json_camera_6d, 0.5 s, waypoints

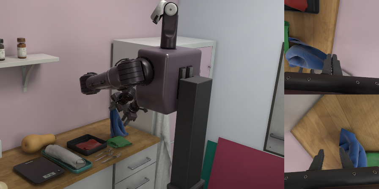R -119 182 2049, -47 69 54, 28 70 -65, 39. L -191 85 1918, -57 43 71, -47 -87 15, 2. Base. Camera 1708, 6 -96 -27
{"right": {"position": [-0.119, 0.182, 2.049], "rotation": [0.833, 0.157, 0.530, 0.283, 0.703, -0.652], "gripper": 0.039}, "left": {"position": [-0.191, 0.085, 1.918], "rotation": [-0.678, 0.248, -0.692, -0.470, -0.870, 0.148], "gripper": 0.002}, "base": [0.000, 0.000, 0.000]}

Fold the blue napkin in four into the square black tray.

{"right": {"position": [-0.132, 0.180, 2.059], "rotation": [0.729, -0.063, 0.682, 0.520, 0.699, -0.491], "gripper": 0.036}, "left": {"position": [-0.191, 0.084, 1.918], "rotation": [-0.678, 0.248, -0.692, -0.469, -0.871, 0.148], "gripper": 0.003}, "base": [0.000, 0.000, 0.001]}
